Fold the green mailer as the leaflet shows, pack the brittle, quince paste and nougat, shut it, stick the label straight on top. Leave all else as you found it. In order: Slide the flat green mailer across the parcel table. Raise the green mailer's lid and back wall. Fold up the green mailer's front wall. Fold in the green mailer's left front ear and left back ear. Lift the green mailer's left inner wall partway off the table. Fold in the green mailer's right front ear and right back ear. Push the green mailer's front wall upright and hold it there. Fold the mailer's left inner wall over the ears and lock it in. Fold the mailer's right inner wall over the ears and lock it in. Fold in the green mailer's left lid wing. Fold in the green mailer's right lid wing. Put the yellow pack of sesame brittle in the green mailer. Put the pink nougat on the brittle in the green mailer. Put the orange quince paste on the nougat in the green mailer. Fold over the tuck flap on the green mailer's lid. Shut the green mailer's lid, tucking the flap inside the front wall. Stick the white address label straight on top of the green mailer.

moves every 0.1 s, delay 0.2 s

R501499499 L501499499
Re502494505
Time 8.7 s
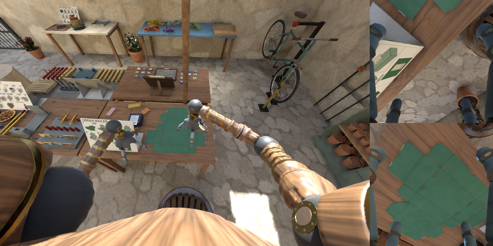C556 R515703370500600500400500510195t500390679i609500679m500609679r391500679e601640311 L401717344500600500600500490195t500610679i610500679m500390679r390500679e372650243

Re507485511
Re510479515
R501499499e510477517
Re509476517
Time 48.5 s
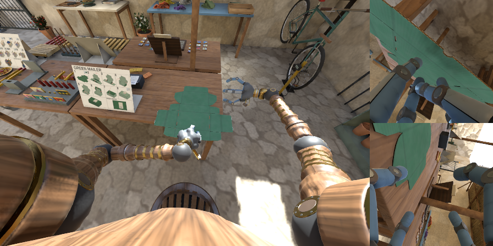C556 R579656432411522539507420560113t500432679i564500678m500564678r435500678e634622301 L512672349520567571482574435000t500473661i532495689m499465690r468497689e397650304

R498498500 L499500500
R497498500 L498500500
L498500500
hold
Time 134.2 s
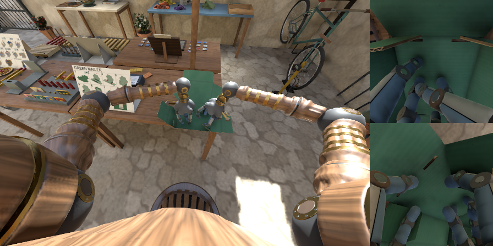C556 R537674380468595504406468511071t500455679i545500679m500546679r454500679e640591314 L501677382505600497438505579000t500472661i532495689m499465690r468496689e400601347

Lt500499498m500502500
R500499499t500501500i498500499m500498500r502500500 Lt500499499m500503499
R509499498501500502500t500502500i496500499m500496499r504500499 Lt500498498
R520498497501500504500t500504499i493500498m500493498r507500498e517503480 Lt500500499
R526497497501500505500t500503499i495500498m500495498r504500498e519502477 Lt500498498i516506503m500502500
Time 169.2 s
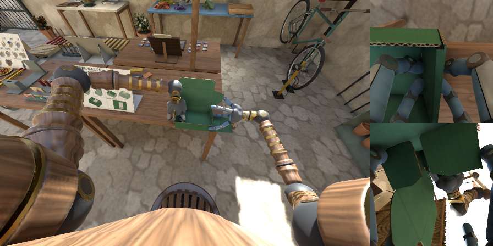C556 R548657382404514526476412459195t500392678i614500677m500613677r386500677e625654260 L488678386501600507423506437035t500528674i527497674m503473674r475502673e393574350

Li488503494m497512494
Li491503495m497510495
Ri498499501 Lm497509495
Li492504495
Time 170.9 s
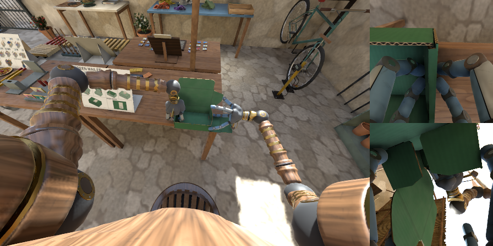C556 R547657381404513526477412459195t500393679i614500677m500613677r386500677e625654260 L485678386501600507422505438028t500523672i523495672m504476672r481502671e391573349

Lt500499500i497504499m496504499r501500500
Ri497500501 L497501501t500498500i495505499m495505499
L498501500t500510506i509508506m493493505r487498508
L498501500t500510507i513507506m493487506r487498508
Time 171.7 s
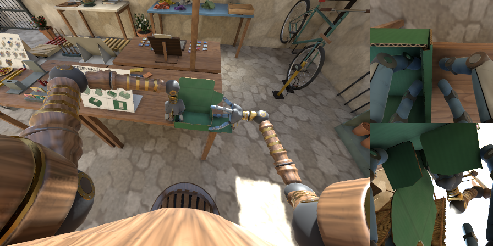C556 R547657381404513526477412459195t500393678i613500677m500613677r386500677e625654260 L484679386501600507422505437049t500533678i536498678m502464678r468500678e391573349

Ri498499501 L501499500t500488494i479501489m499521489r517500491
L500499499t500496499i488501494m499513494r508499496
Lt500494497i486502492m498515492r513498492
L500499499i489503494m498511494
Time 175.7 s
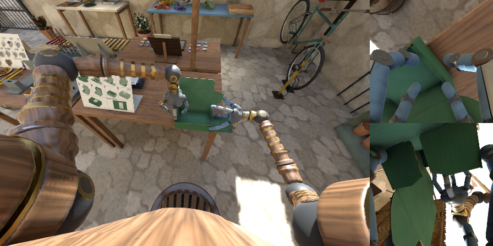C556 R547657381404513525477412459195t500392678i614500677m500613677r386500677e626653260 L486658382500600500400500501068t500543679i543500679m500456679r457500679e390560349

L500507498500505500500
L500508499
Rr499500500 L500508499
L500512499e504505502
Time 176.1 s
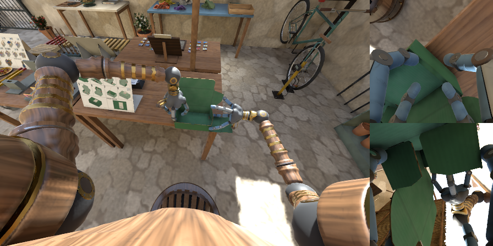C556 R547657381404514526477412459195t500392678i614500677m500613677r387500677e626653260 L486661381500600500401500512068t500544679i544500678m500456679r456501678e390562349

L500514499i500501501
L499514499r499499502
Ri498500500 L498512499i499500502
Rt500486495 L498505499i499500503
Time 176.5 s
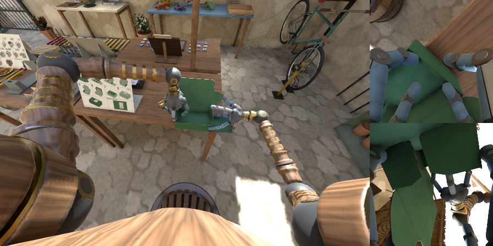C556 R547658382404513526477412458195t500391678i613500677m500613677r386500676e626653261 L486661382500600500401500512068t500544679i545500677m500456679r456501677e391562351

L498496499r499498503
L499488499500500500500
Ri499499501 L500482498
L500487498i500500499r501501499
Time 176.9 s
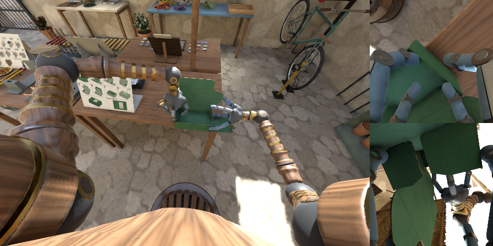C556 R548657382404514526476412459195t500393679i613501676m500613677r386500677e626653260 L485660381500600500401500511068t500544679i544500680m500456679r455500680e390561350

Rt500484493 L500495499
hold
hold
Rt500484492
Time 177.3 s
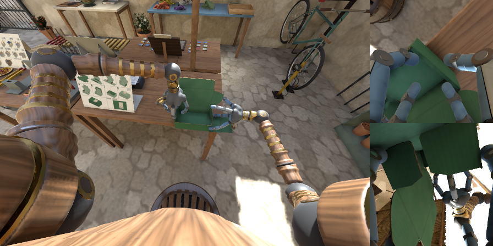C556 R547657381404514526476412459195t500392679i614500677m500613677r386500677e626653260 L486656381500600500401500512068t500544679i544500679m500456679r456500679e390559349

hold
L500500500
hold
L500500500
Rt500484494i498500501
hold
Rt500485494
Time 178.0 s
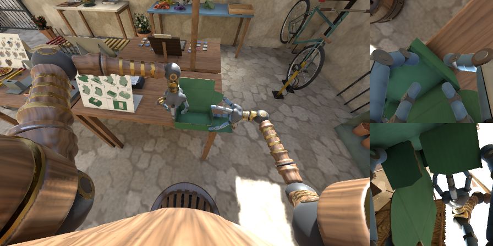C556 R547657381404513525477412459195t500392678i614500677m500613677r386500677e626653260 L486656381500600500401500511068t500544679i544500679m500456679r456500679e390559349

R500503500 L502498499500496500500
R500500500t500485494 L506495498500489500500e504496502
R500498500498500500500t500484494i499500501m500501500 L508493497500485499500e507495503
R500496500498499500500t500486494 L509493497499483499500
R500495500t500487494i501500500m500502499r499500499 L508492497499483499500
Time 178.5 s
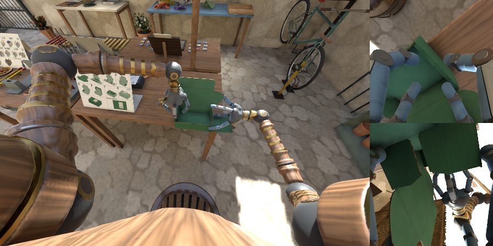C556 R547656381404514525477412459195t500389677i613500677m500613677r386500677e627652260 L487654381500600500400500501068t500544679i544500679m500456679r456500679e391557349

R499495500i501500499 L508493497500483499500
R504494500499498499500t500501501i498500501m500497501r502500501 L508493497500483500500
R514495498499496498500t500507504i493500502m500495502r504500502 L508493496499483500500
R521497497500495499500t500517507i483500506m500485505r514500505 L508493496499483499500e507497503
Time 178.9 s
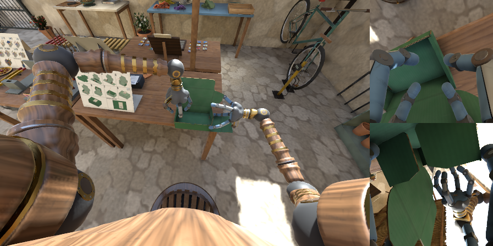C556 R547654381404514524477411460195t500380673i614500677m500615676r385500676e627652261 L491651380502600500403502474068t500544679i544500679m500456679r456500679e392557350

R522497497500495499500t500522507i471500507m500473507r526500507 L508493497500484499500
R522496496500495498500t500520506i473500507m500474507r526500507e514485510 L508492497500484499500
R523496495499496498500t500495499i506500497m500504498r497500498e515485509 L507492496500483499500
R524495493499496498500t500494497i513500495m500510496r491500496e513487505 L505494497500487499500
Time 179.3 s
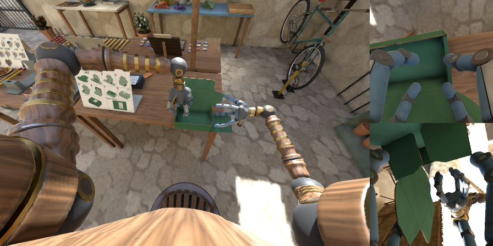C556 R556653380403516517478411459177t500399681i594500683m500596682r403500682e631648264 L495648379503600499413502450068t500544679i544500679m500456679r456500679e395556351

R526493490500497497500e513488500
R527492488500499496500t500503498i503500497m500501498r499500498e514488495 L500500499500499500500
R526492486499500496500t500505500i500500499m500500499r499500500e513489491
R523495485497501496500t500512501i489500502m500489502r511500502e511491489
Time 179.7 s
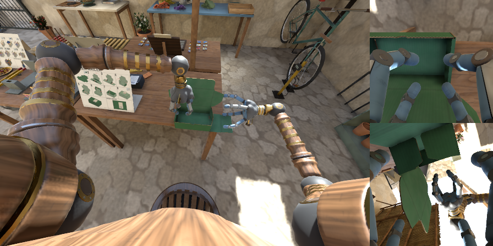C556 R567651377403520512477412459185t500396679i601500680m500601679r399500679e637642264 L497646378504600500422503438068t500544679i544500679m500456679r456500679e396554351

R518498486495503496500t500505500i499500500m500499500r501500500e510494487
R512501488494505496500t500503499i496500499m500496499r503500499e508496486
R507503489492506497500i499500499m500499499r500500499
R504505490491507497500t500506500i492500499m500497499r507500499
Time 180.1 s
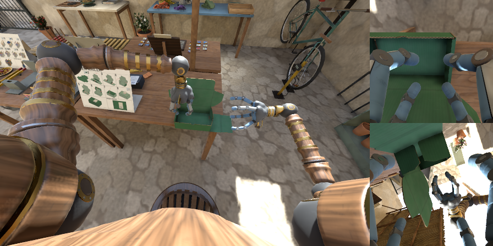C556 R577650372405527515470411465170t500405679i596500680m500595680r405500680e643639258 L497647378503600500422502438068t500544679i544500679m500456679r456500679e396554352

R503506490491507497500t500503500i495500500m500495500r504500500
R503506490491508496500t500507500i495500500m500495500r508500500
R503506491491508496500t500502500i495500500m500495500
R503506490491507497500t500507500i495500500m500495500r509500500
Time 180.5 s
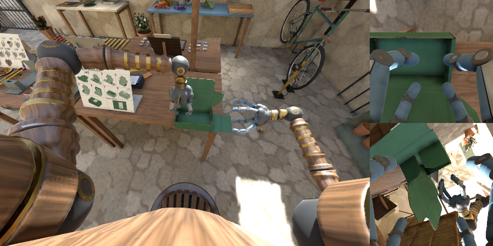C556 R579653368408533521463409481163t500409679i590500679m500592679r409500679e645638250 L497647378503600500422502438068t500544679i544500679m500456679r456500679e396555352

R504506490491507497500t500507500i495500500m500495500r504500500e507493487
R504507491491508496500t500509500i495500500m500495500r504500500e508492487
R503506491491508496500t500507500i495500500m500495500r504500500e506493488 L499499499
R503506490491508497500t500506500i495500500m500490500e506493489
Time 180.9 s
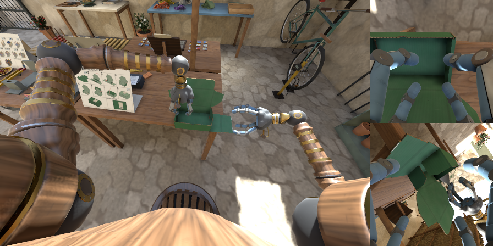C556 R582656364413541527457410499150t500416679i585500679m500586679r416500679e647637242 L497647378503600500422502438068t500544679i544500679m500456679r456500679e396555352

R503506490491507497500t500505500i495500500m500495500r504500500
R502504492493505497500t500499500i495500500m500495500r504500500
R501501496497503498500t500499500i495500500m500496500r505500500
Rt500499500i496500500r505500500
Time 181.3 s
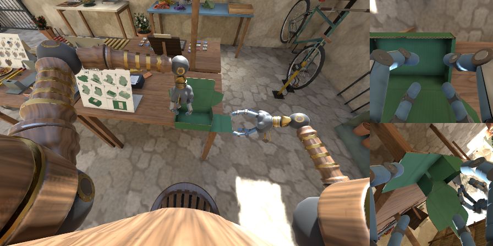C556 R583659361418549530453413516135t500424679i579500679m500578679r420500679e649634236 L497646378503600500422502438068t500544679i544500679m500456679r456500679e396555352

Rt500502500
Rt500501500i497500500m500497500
Rt500506500i490500500m500490500r509500500
Rt500502500i500500501m500501500r501500500
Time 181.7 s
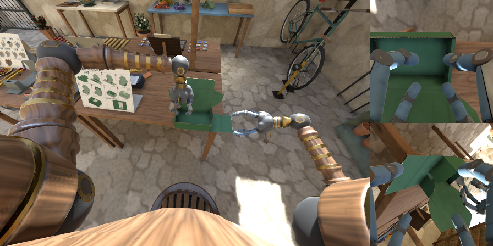C556 R584660360419550531453414518132t500423679i575500679m500575679r425500679e650633234 L497646378503600500422502438068t500544679i544500679m500456679r456500679e396555352

Ri502500500m500502500r499500500 L498499499
R499499498
hold
R499499499
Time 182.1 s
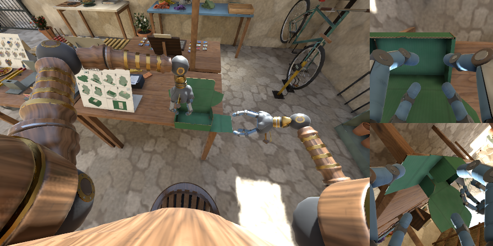C556 R584660360419550531453414518128t500426679i573500679m500573679r427500679e650633235 L497646378503600500422502438068t500544679i544500679m500456679r456500679e396555352

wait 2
Lt500496503i498499503m500502503r502499502
Lt500468500i495498507m499505507r506498505
Lt500443491i490496509m499510509r506497510
Lt500437480i494496508m499506508r510497508
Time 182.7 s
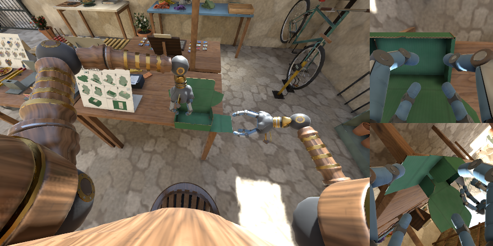C556 R584660360419550531453414518129t500425679i575500679m500574679r426500679e650633234 L497646378503600500422502438066t500542680i544500681m500456681r457500680e396555352

Lt500458481i491497503m500509503
hold
Lt500493495i494499500m500506500r505500500
Lt500494495
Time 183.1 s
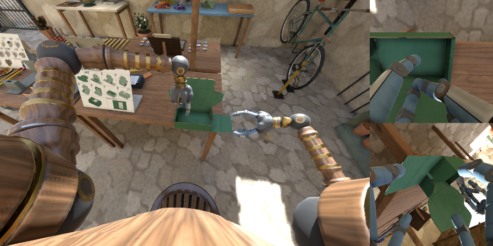C556 R584660360419550531453414518129t500425679i575500679m500574679r426500679e650633234 L497646378503600500422502438000t500476663i536495690m499464690r465497690e396555352

Rt500503500i497500500m500497500r503500500 L499501499t500497498m500502500
R500502499i495500500m500495500r504500500 L502507501t500499499r501500500
R500504500t500509499i488500499m500488499r512500499 L505514503t500498499
R501505500t500504500i496500500m500496500r503500500 L505517503t500497497
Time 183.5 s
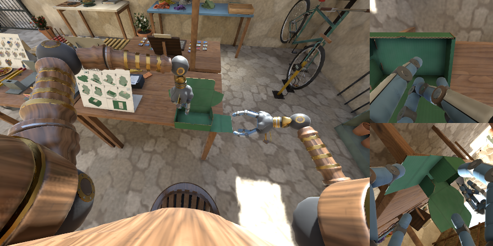C556 R584660360419550531453414518127t500427679i574500679m500573679r426500679e650633234 L497647378503600500422502438000t500473662i533495690m499465690r468497690e396555352

R501505499t500505500i494500500m500494500r506500500 L503517502
R501505499t500512499i484500498m500484498r516500498 L501516501500500499500t500498498e504510502
R501505499t500505500i495500500m500495500r505500500 L499516500t500497497e502508501
R501505499t500504500i498500500r503500500 L498516499t500498499
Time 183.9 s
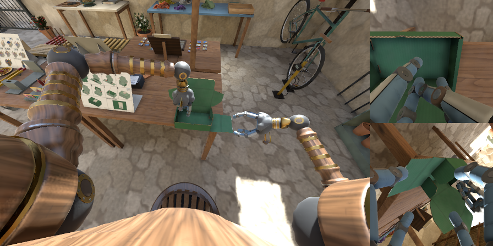C556 R585662360419550531453414518113t500433679i566500679m500566679r434500679e649634234 L499655380503600499422502438000t500473661i532495690m499465690r468497690e398560353

R501505500t500503500i497500500m500497500r504500500e499499504 L499516499t500498498
R501505500t500501501i498500501m500499501r502500501 L499515499t500497497
R500506499t500502500i497500500m500497500r503500500 L499516498
R501506499t500509499i487500498m500487498r513500498 L499515499
